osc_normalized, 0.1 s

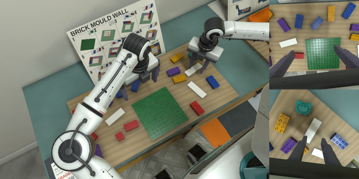R 451 -267 72, -1 0 -100, -92 -38 1, 46. L 478 37 178, 0 0 -100, 0 -100 0, 128. Base. Camera 206 196 834, 39 -19 -90, -56 -83 -6

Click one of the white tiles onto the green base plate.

[0.024, -0.015, -0.013, 0.006, -0.011, -0.109, 0.29, 0.000, 0.000, 0.000, 0.000, 0.000, 0.000, -1.00, 0.000, 0.000, 0.000]
